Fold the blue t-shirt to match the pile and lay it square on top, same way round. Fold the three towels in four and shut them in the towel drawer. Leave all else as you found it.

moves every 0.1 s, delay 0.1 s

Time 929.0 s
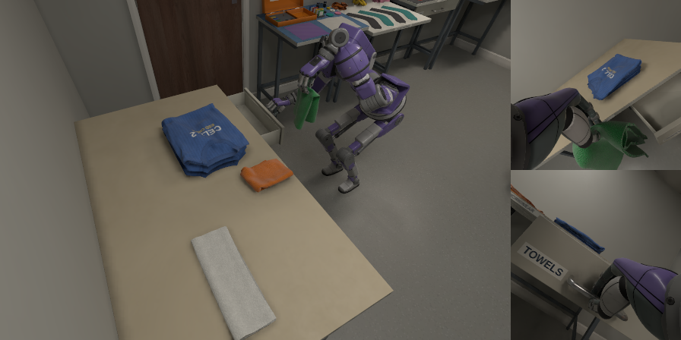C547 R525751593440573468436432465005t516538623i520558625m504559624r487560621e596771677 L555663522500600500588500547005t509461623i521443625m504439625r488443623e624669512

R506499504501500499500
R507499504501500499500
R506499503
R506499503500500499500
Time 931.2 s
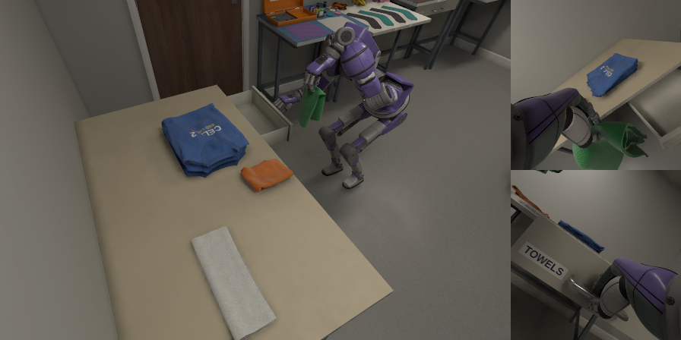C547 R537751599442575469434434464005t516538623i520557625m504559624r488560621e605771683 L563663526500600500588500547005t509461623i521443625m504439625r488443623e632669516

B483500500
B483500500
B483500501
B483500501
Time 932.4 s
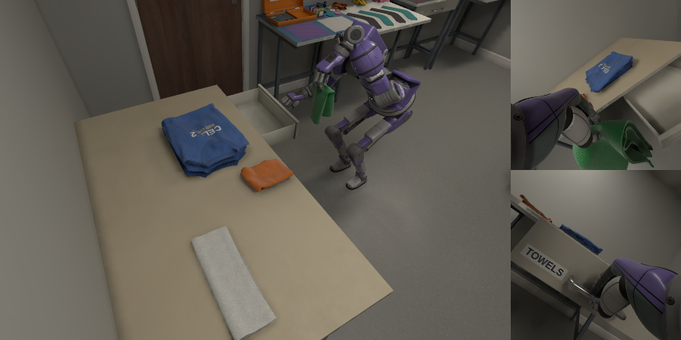C547 R547751605442575468434434464005t516543621i520562626m504563625r487562622e615771689 L572664531500600500588500547005t509461623i521443625m504439625r488443623e642669522

hold
R500503500
R500503500
hold
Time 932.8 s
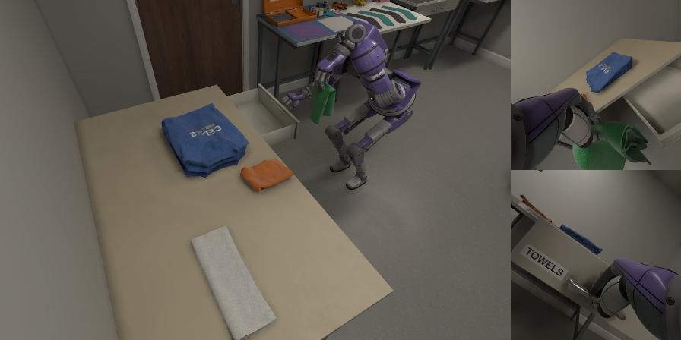C547 R548750605442575468434434464005t516543621i522562626m504563626r487562622e616771689 L574663532500600500588500547005t509461623i521443625m504439625r488443623e643669522

hold
R500500500500500500500
hold
hold
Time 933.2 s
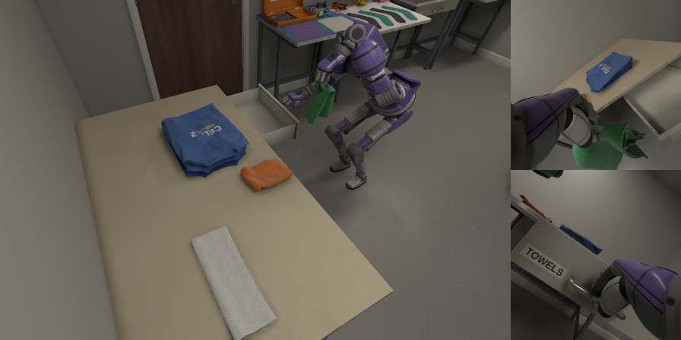C547 R548750605442575468434434464005t516543621i522562626m504563626r487562622e616771689 L574663532500600500588500547005t509461623i521443625m504439625r488443623e643669522

hold
hold
hold
hold
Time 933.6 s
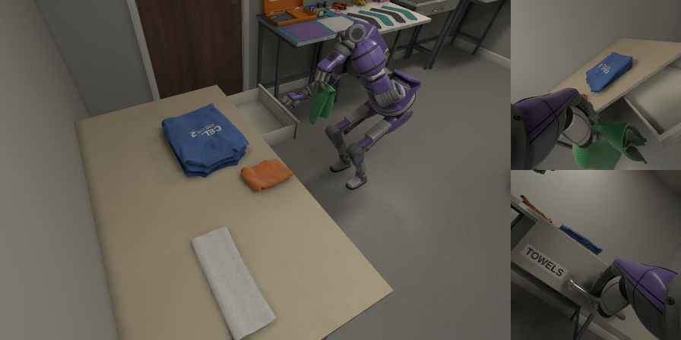C547 R548750605442575468434434464004t516543621i522562626m504563626r487562622e616771689 L574663532500600500588500547005t509461623i521443625m504439625r488443623e643669522

hold
hold
hold
Rt504522488r501497499
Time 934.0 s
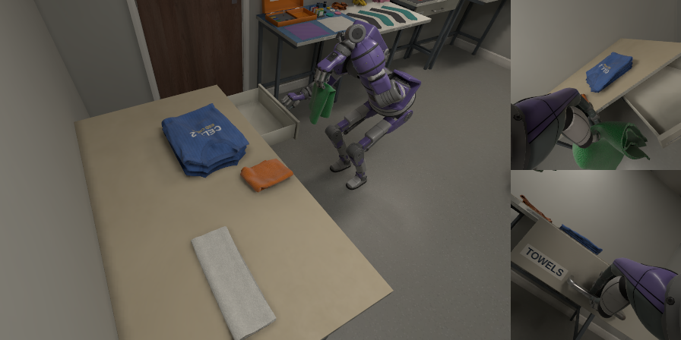C547 R548750605442575468434434464004t516543621i522562626m504563626r487562622e616771689 L574663532500600500588500547005t509461623i521443625m504439625r488443623e643669522

hold
hold
hold
hold
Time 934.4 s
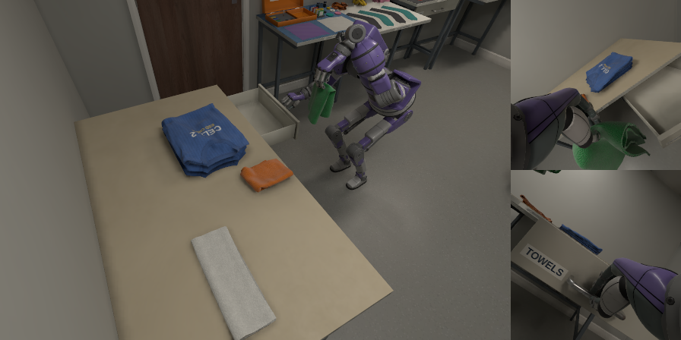C547 R548750605442575468434434464004t516543621i522562626m504563626r488562622e616771689 L574663532500600500588500547005t509461623i521443625m504439625r488443623e643669522

hold
hold
Rt503517492i498486496m500494498r500498500
Rt501506498i499495499m500498500r500499500
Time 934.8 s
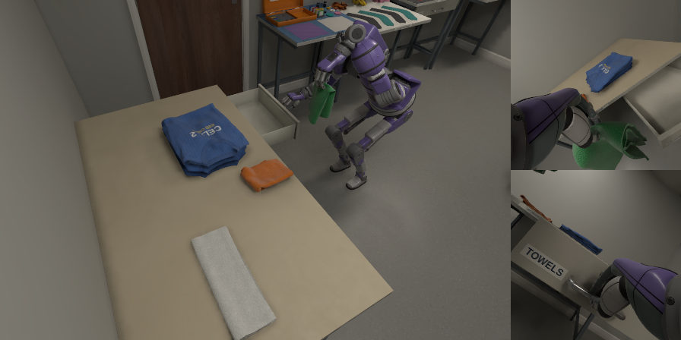C547 R548750605442575468434434464004t516543621i522562626m504563626r488562622e616771689 L574663532500600500588500547005t509461623i521443625m504439625r488443623e643669522

Rt500499500i501500500m500501500r500501500
Rt500499500i501501500
Rt500499499i501501499m500502499r500502500
Rt500498500i500502500m500502500r500503500
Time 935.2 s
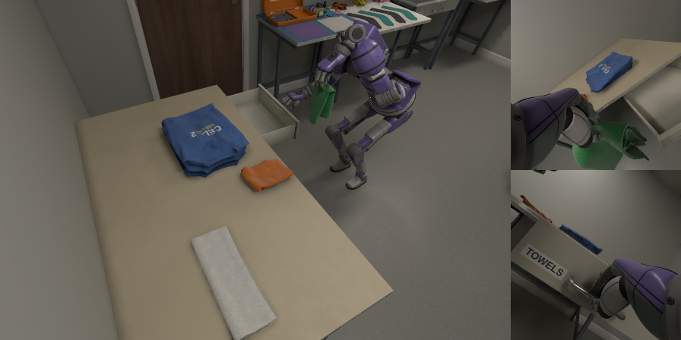C547 R548750605442575468434434464008t516541621i522564626m504564626r488563622e616771689 L574663532500600500588500547005t509461623i521443625m504439625r488443623e643669522

Rt500497500i500504500m500504500r500504500
Rt500497500i500503500m500502500
Rt500495501i500501500m500500499r500501500
Rt500493502i499499499
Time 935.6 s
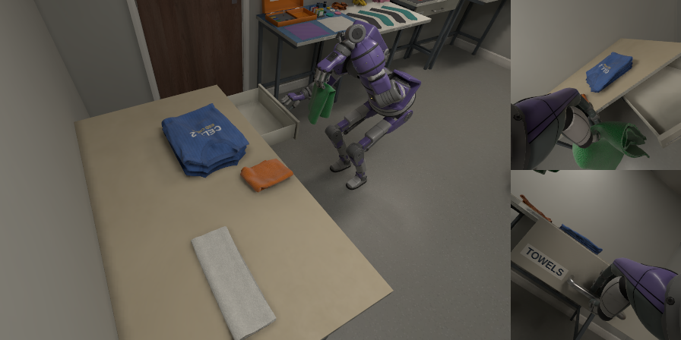C547 R548751605442575468434434464015t516538621i522568626m504568626r487567622e616771689 L574663532500600500588500547005t509461623i521443625m504439625r488443623e643669522

Rt499490503i499501500m500501500r500502499
Rt499490502i499503499m500503500r500503499
Ri500503500
hold
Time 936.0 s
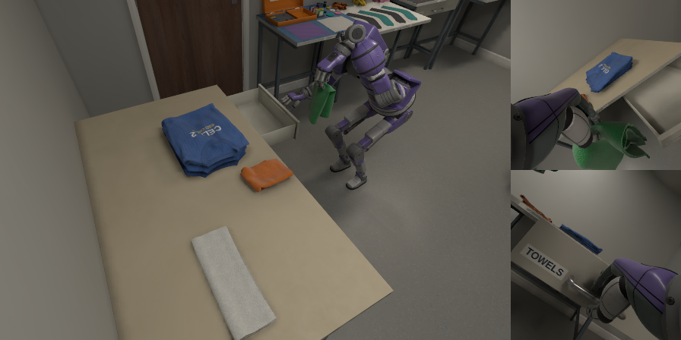C547 R548751605442575468434434464027t515527624i521569625m504569625r487570621e616771689 L574663532500600500588500547005t509461623i521443625m504439625r488443623e643669522

Rt500498500
hold
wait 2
R499496501501498498500t500499500 L500501501
R499490503503495495500t500498500i500501500m500501500r500501500 L500503502
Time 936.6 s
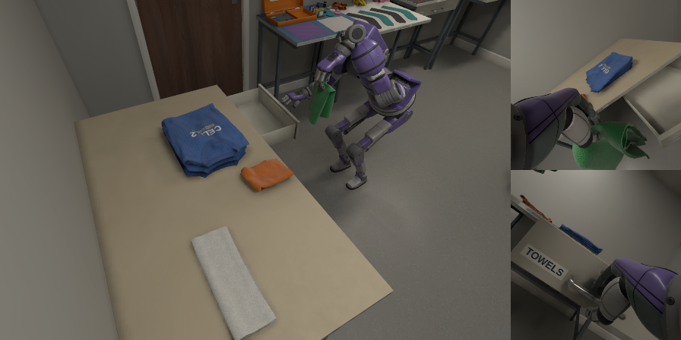C547 R548750605442575468434434464031t515524624i521570626m504570625r487570621e616771689 L574663532500600500588500547005t509461623i521443625m504439625r488443623e643669522

R498483505504491493500 L500506504
R497477507506489491500t500497500i500502500m500503500r500503500 L500509507
R496472511507489490500m500502500 L500513512
R494469513508491490500t500497500i500502500m500503500r500503500 L499518516e501507496
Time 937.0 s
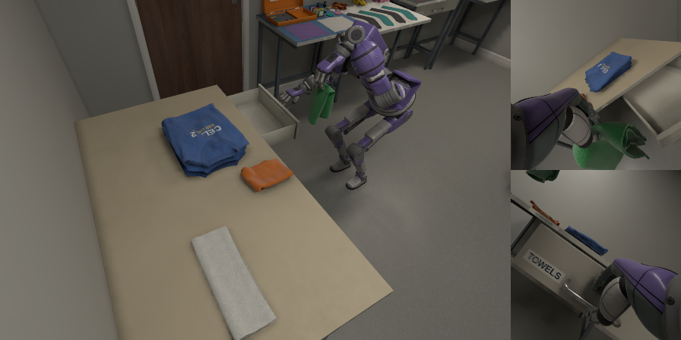C547 R548746606450580467433440456033t515523624i521571626m504571625r487571621e604764693 L574665533500600499588501547005t509461623i521443625m504439625r488443623e642670521

R493468514507492491500i500502500 L499521519
R492469515507493492500t501498500i500503500m500502500r500502500 L499521521e500507497
R492470516506494492500m500502500r500502500 L500519521e499506498
R492469516506495493500t500498500i500502500m500502500r500502500 L501517520e501503498
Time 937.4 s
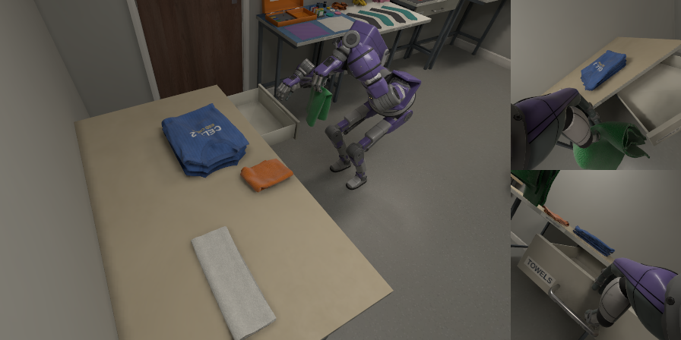C547 R545732613466590471433456440040t515519624i521574626m504574625r487575621e588751696 L573673541500600499588501547005t509461623i521443625m504439625r488443623e642674520

R492469516504498494500 L504515518e500502499
R492471516504501495500t500497501i500502500m500502500r500502500 L505514518e501501499
R492471517503502496500t500498500 L507513518e503500498
R492470517503502496500t500498500i500502500m500502500r500502500 L509512518e504496499
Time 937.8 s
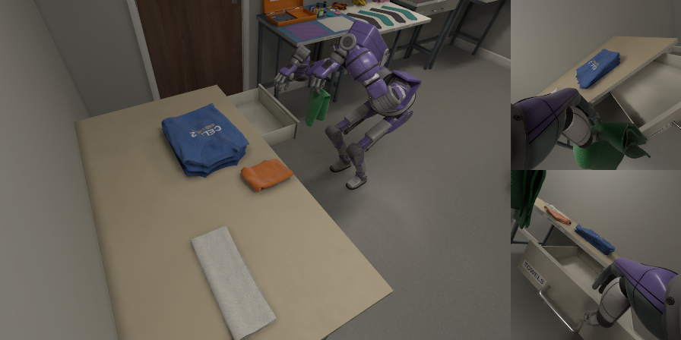C547 R542720620476594477432466435044t515517624i521576626m504577625r487577621e579739696 L575680549500600499588501547005t509461623i521443625m504439625r488443623e642675519

R491471517503502496500e487471504 L510510517e504497499
R491472517504502496500t500498500i500502500m500502500r500502500e490465510 L511509517
R490472518504502497500e493464513 L513508517
R491473517503502497500t500498500i500502500m500502500r500502500e495466512 L514507516
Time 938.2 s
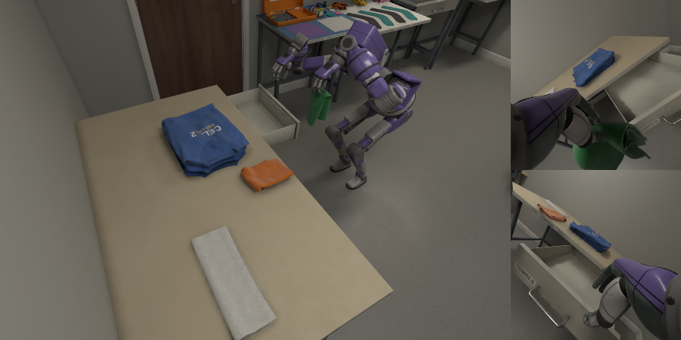C547 R539708627481596482428473436048t515515624i521578626m504579625r487579621e574726698 L579685556500600499588501547005t509461623i521443625m504439625r488443623e644674518

R492477515502502497500e497473510 L512505513
R494484511502501498500e499480506 L509503509e504495500
R497492506e500489504 L505501505
R499497502
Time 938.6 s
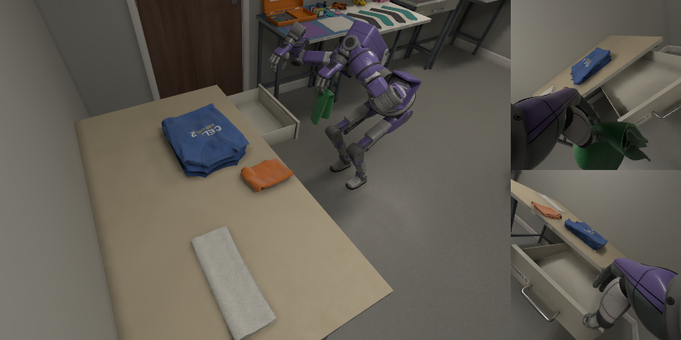C547 R536700633484598486426478437052t515514624i521580626m504580625r487581621e572715702 L583687561500600499588501547005t509461623i521443625m504439625r488443623e644673518

hold
hold
hold
hold
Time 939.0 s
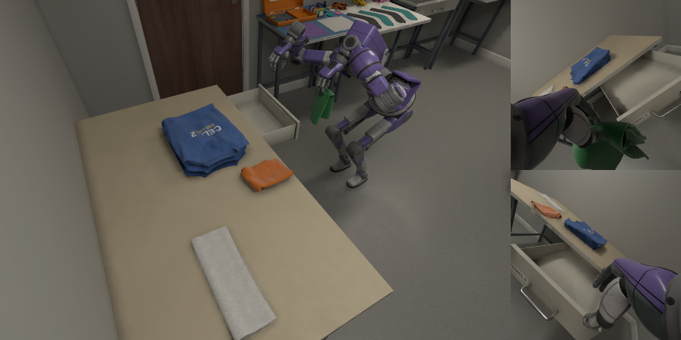C547 R535698634484598486426479436052t515513624i521580626m504581625r487581621e572714702 L584687562500600500588500547005t509461623i521443625m504439625r488443623e645673518

hold
hold
B500499500
B503495500
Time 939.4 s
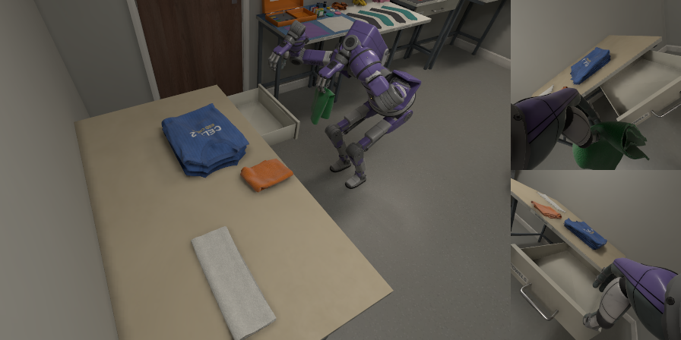C547 R536698634484598486426479436052t515513624i521580626m504581625r487581621e572714702 L584687562500600500588500547005t509461623i521443625m504439625r488443623e645673518

B507487500
B511479500
B514472500
L500500501 B516468500
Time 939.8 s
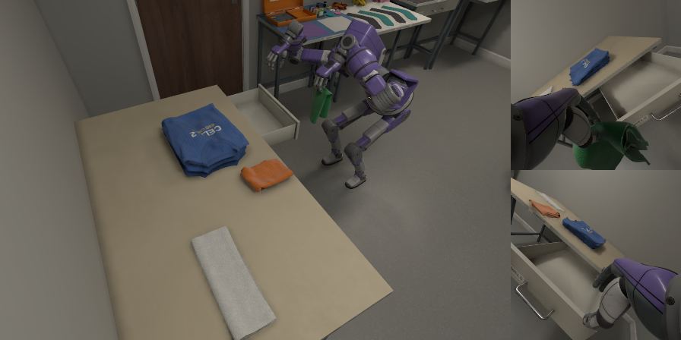C547 R531698636484598487426479436052t515513624i521580626m504581625r487581621e568714705 L580687565500600500588500547005t509461623i521443625m504439625r488443623e640673521

B517466500
B517467500
B516470500
B513476500
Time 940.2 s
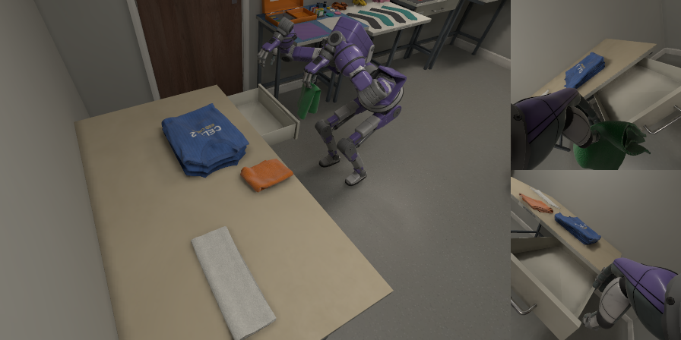C547 R519698645484598486426479436052t515513624i521580626m504581625r487581621e556714714 L567687573500600500588500547005t509461623i521443625m504439625r488443623e628673530

B509482500
B505490500
hold
hold
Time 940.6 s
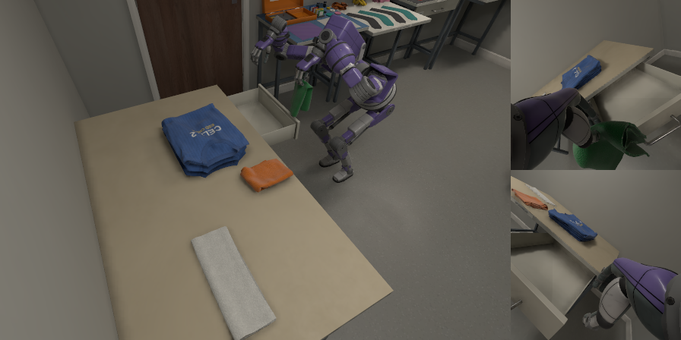C547 R511699651484598486426479436052t515513624i521580626m504581625r487581621e548714719 L560687579500600499588500547005t509461623i521443625m504439625r488443623e621673535

hold
hold
hold
hold
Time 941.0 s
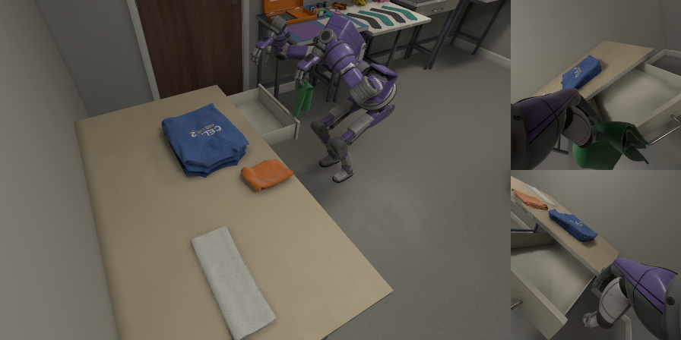C547 R512698650484598486426479436052t515513624i521580626m504581625r487581621e548714718 L560687578500600500588500547005t509461623i521443625m504439625r488443623e621673535

hold
hold
hold
hold
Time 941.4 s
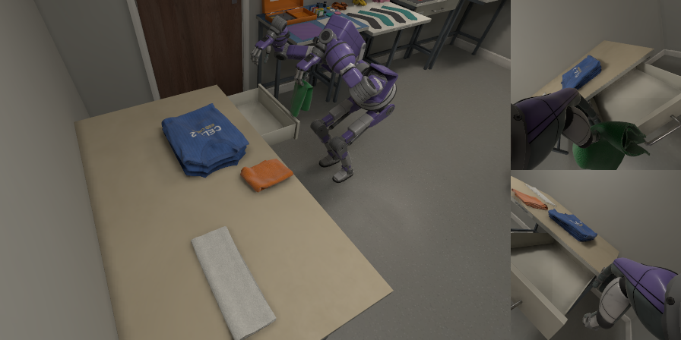C547 R512698650484598486426479436052t515513624i521580626m504581625r487581621e548714718 L560687578500600500588500547005t509461623i521443625m504439625r488443623e621673535

hold
hold
hold
hold
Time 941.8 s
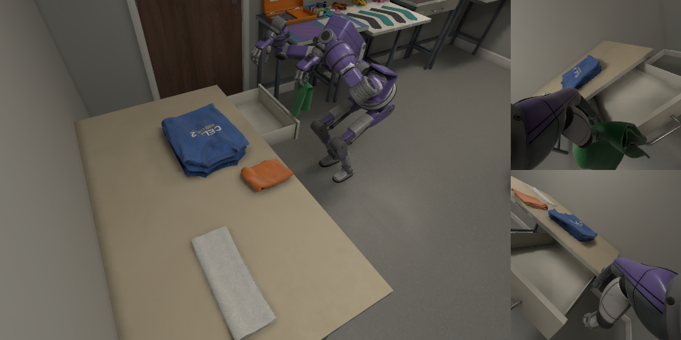C547 R512698650484598486426479436052t515513624i521580626m504581625r487581621e548714718 L560687578500600500588500547005t509461623i521443625m504439625r488443623e621673535

hold
hold
hold
hold
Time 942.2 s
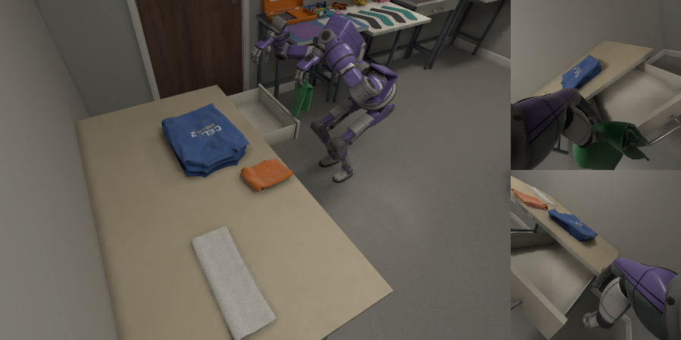C547 R512698650484598486426479436052t515513624i521580626m504581625r487581621e548714718 L560687578500600500588500547005t509461623i521443625m504439625r488443623e621673535

L502503501501500499500
L503506503502500497500
L504511504503500495500
L503515504504499493500e500502499
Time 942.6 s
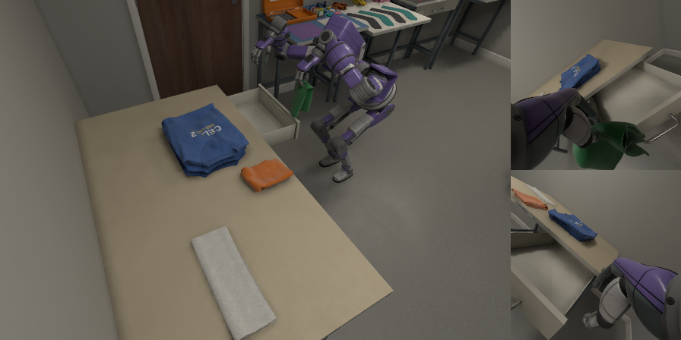C547 R512698650484598486426479436052t515513624i521580626m504581625r487581621e548714718 L561688579501600500588499547005t509461623i521443625m504439625r488443623e621673534

L501521502503499494500e505501496
L497524499m500507498e503505496
L492525496501500499500r500502499e502511494
L486522493
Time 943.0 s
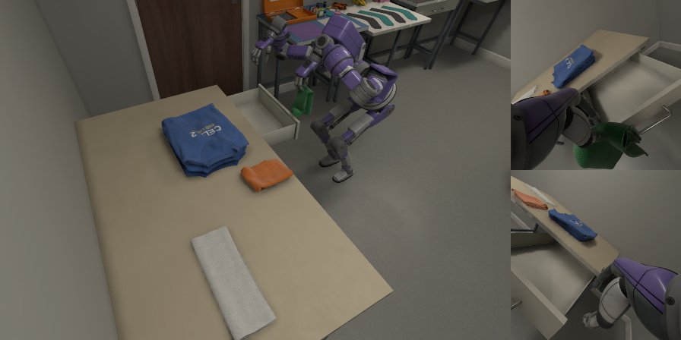C547 R512698650484598486426479436052t515513624i521580626m504581625r487581621e548714718 L561696580509600505588490547005t509461623i521443624m504439625r488443623e621675534

L481516490
L477510488t508481493r500502499
L476505487
L476504487
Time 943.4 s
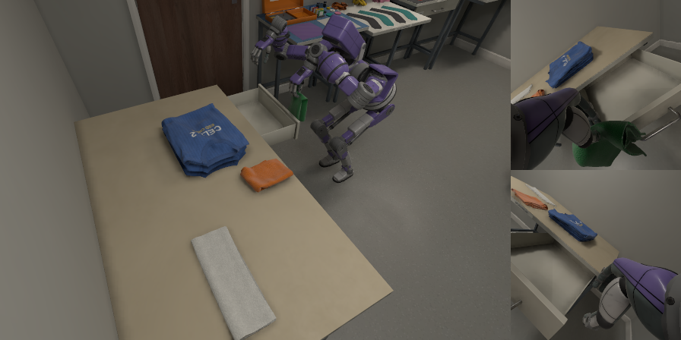C547 R512698650484598486426479436052t515513624i521580626m504581625r487581621e548714718 L554703576509599505588489547005t509461623i521443624m504440625r487443622e620679533

L476504487
L475506487
L476508487500500500500
L477510487
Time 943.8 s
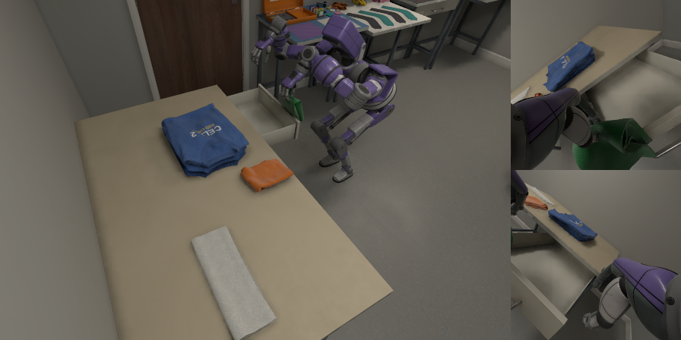C547 R512698650484598486426479436052t515513624i521580626m504581625r487581621e548714718 L546705572509599506587489547005t509461623i521443624m504440625r487444622e616681535

L478512488500500499500
L478513488e493503505
L479515489
L480515489500500500500
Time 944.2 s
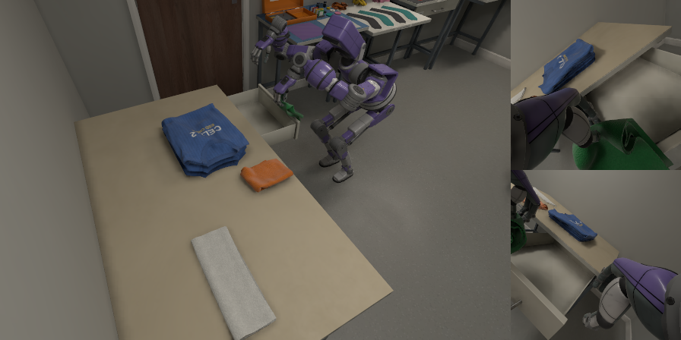C547 R512698650484598486426479436052t515513624i521580626m504581625r487581621e548714718 L535710566511599506587487547005t509462623i521443624m504440625r487444622e612683537

L483516491501500499500
L486513493
L490510495
L493507496
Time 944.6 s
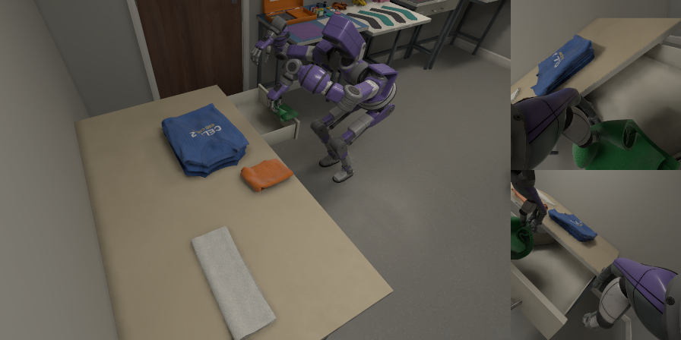C547 R512698650484598487426479436052t515513624i521580626m504581625r487581621e548714719 L529715562512599507587486547005t509462623i521443624m504440625r487444622e609686539

L497504498
hold
L500500500
hold
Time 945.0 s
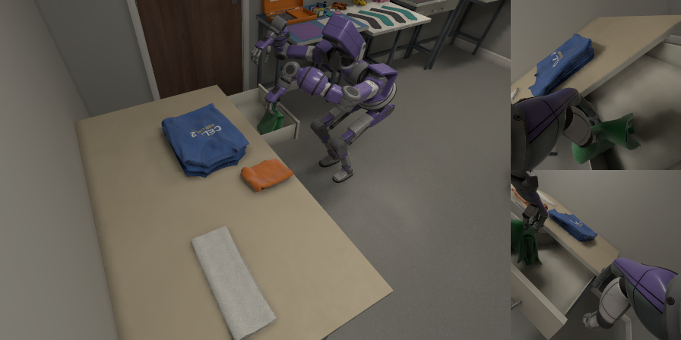C547 R512698650484598486426479436052t515513624i521580626m504581625r487581621e548714719 L526718561512599507587486547005t509462623i521443624m504440625r487444622e608687539

hold
hold
hold
hold
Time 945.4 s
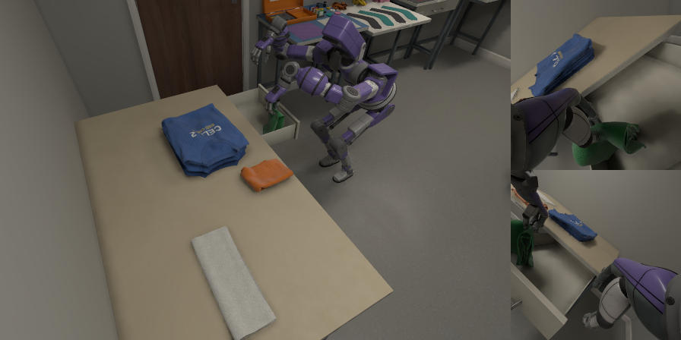C547 R512698650484598486426479436052t515513624i521580626m504581625r487581621e548714719 L526718561512599507587486547005t509462623i521443624m504440625r487444622e608687539

hold
hold
hold
hold
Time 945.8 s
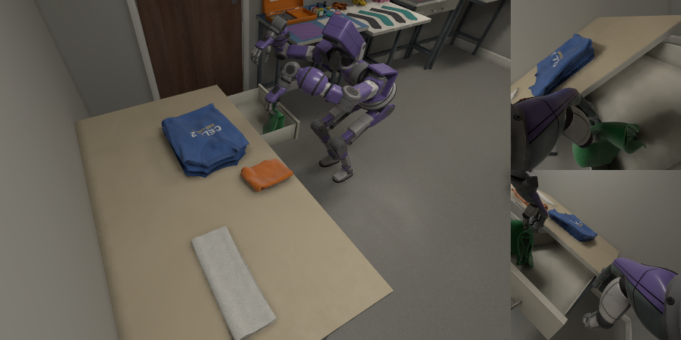C547 R512698650484598486426479436052t515513624i521580626m504581625r487581621e548714719 L526718561512599507587486547005t509462623i521443624m504440625r487444622e608687539

hold
hold
hold
hold
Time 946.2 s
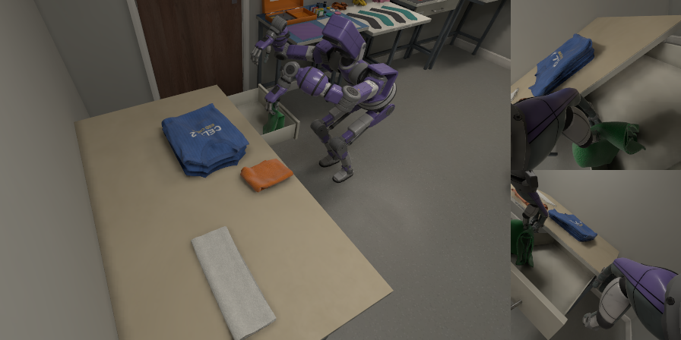C547 R512698650484598486426479436052t515513624i521580626m504581625r487581621e548714719 L526718561512599507587486547005t509462623i521443624m504440625r487444622e608687539

hold
hold
hold
hold
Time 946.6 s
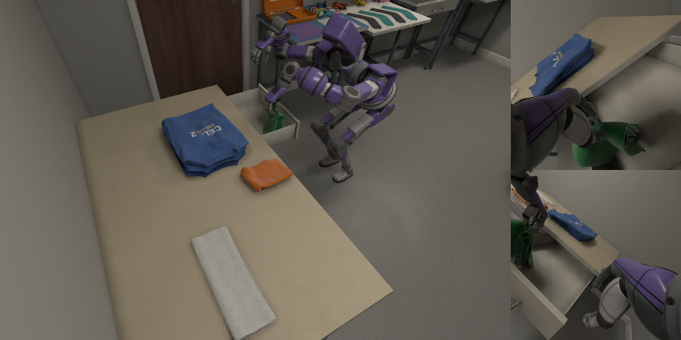C547 R512698650484598486426479436052t515513624i521580626m504581625r487581621e548714719 L526718561512599507587486547005t509462623i521443624m504440625r487444622e608687539

hold
hold
hold
hold
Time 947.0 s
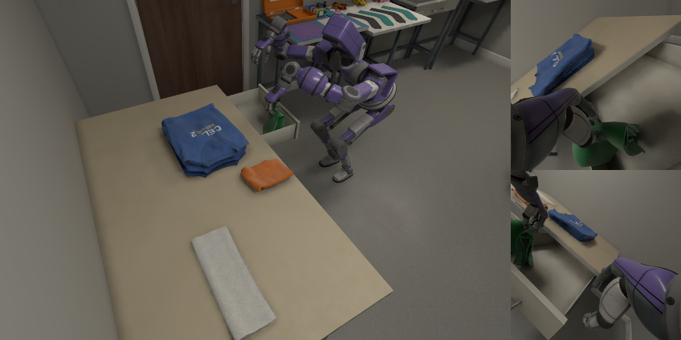C547 R512698650484598486426479436052t515513624i521580626m504581625r487581621e548714719 L526718561512599507587486547005t509462623i521443624m504440625r487444622e608687539

hold
hold
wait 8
L500497500500499499500
L501494501501497498500
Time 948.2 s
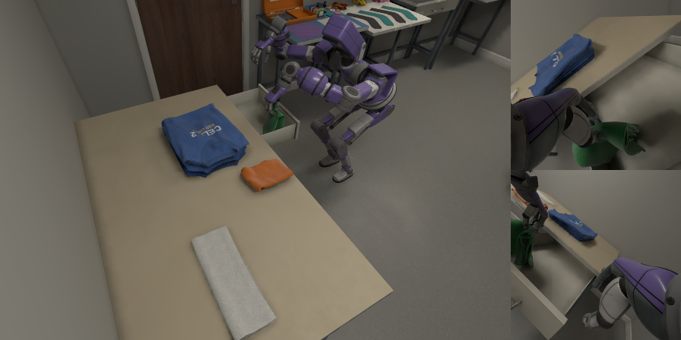C547 R512698650484598486426479436052t515513624i521580626m504581625r487581621e548714719 L526718561512599507587486547005t510462623i521443624m504440625r487444622e608687539

L502491502501496498500
L503489501501495498500
L505486502502493497500
L507486504503491495500
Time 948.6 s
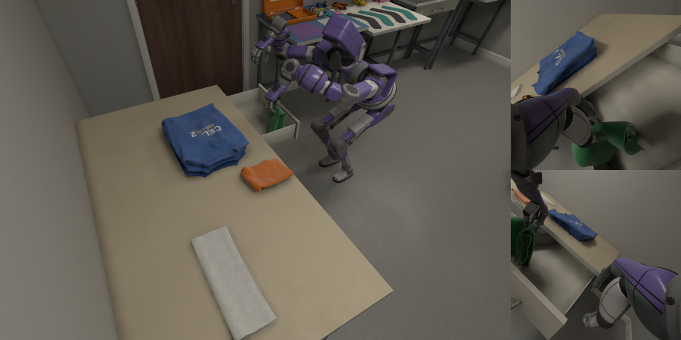C547 R512698650484598486426479436052t515513624i521580626m504581625r487581621e548714719 L527715562514599508585484551005t509462623i521443624m504440625r487444622e607685541

L510489506504492494500
L513494506505493493500
L515496507505493493500
L516498508505494493500
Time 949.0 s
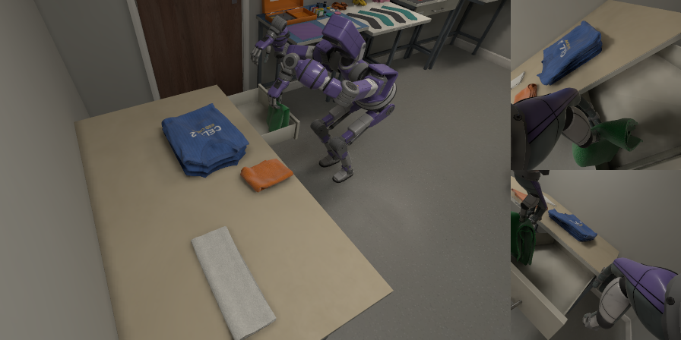C547 R512698650484598486426479436052t515513624i521580626m504581625r487581621e548714719 L531710564520597516577475559005t509462623i521444624m504440625r487444622e606682543

L514498508504495494500
L512500506504496495500
L509500504503497497500e502498498
L506500503502498498500e503498498
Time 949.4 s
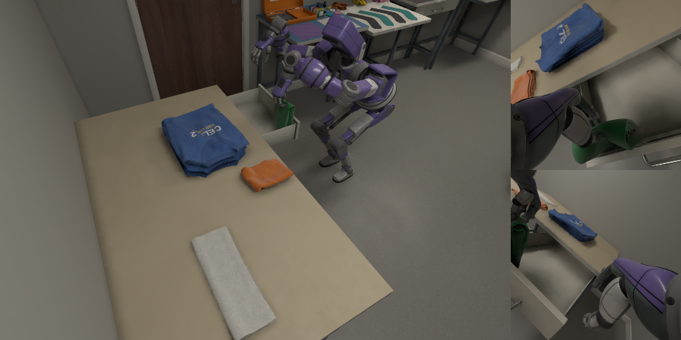C547 R512698650484598486426479436052t515513624i521580626m504581625r487581621e548714719 L537709567526594523570465562005t509462623i521444624m504440625r487444622e606682543

L503499502
L501499501
L500500500500500499500
hold
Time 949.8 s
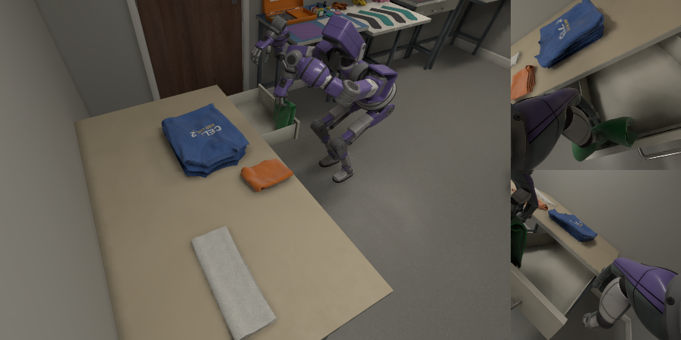C547 R512698650484598486426479436052t515513624i521580626m504581625r487581621e548714718 L539709568528593525568463563005t509462623i521444624m504440625r487444622e607682542

L500500500
hold
hold
hold
